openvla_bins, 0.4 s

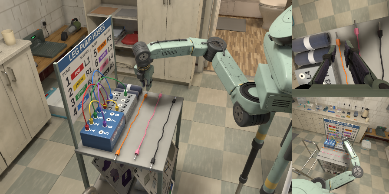R 2 -63 1337, 9 57 82, 88 34 -33, 22. Camera 858, -1 -80 -60

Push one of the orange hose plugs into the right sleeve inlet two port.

126 142 156 134 111 99 47
